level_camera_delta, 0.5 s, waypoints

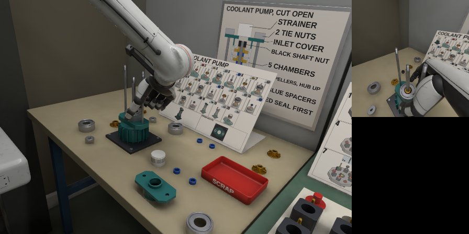R -114 339 785, -52 84 13, 25 0 97, 50, tips 22 16 176, 22 112 178, 9 62 104, -14 57 91, -31 57 81. Base. Camera 457, 3 41 91, 100 -7 0

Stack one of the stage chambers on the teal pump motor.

R499388500500500500498t499504500i500500500m500500501r500500503l501499503 B500500500
